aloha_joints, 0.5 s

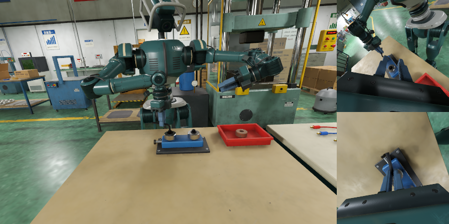R joints 68 27 -80 111 -108 97 23, 382 -59 120, 0 0 -100, -85 53 0, 7. L joints 77 66 -82 92 -30 89 -137, 386 224 265, -39 -81 -43, -51 58 -64, 29. Torso joints 475. Base. Camera 1091 -116 434, -93 11 -34, 14 99 -5
[1.351, 1.159, -1.428, 1.612, -0.529, 1.548, -2.399, 0.26, 1.193, 0.470, -1.390, 1.932, -1.882, 1.686, 0.402, 0.06, 0.475, 0.000, 0.000, 0.000]

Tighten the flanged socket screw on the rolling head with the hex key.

[1.352, 1.159, -1.428, 1.613, -0.529, 1.548, -2.399, 0.26, 1.190, 0.474, -1.394, 1.931, -1.886, 1.681, 0.384, 0.00, 0.475, 0.000, 0.000, 0.000]
